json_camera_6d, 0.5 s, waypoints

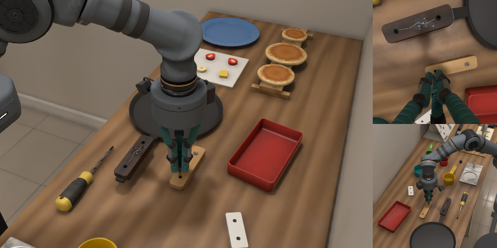R -14 84 801, 0 76 65, -6 -65 76, 10. Camera 647, 1 -76 -65
{"arm": {"position": [-0.014, 0.084, 0.801], "rotation": [-0.998, 0.034, -0.044, -0.055, -0.653, 0.755], "gripper": 0.010}}

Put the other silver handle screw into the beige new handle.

{"arm": {"position": [-0.014, 0.096, 0.813], "rotation": [-0.998, 0.035, -0.045, -0.057, -0.653, 0.755], "gripper": 0.007}}
